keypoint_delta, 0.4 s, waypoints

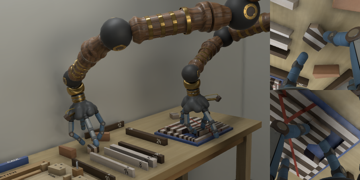R 283 539 1599, 15 97 17, -81 22 -54, 34, tips 0 -28 179, 115 0 177, 1 25 179, -115 0 177. L -220 529 1476, 21 98 0, -92 20 -33, 53, tips 0 36 179, 146 0 158, 0 -37 179, -145 0 158. Base. Camera 590, -1 21 98, 100 4 0

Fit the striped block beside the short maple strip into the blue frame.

R499501500505498502497500498t500498500i500500500m500501500r500500500 L499525501516498506486504495t500490500i500500500m500510500r500500500 B500500500
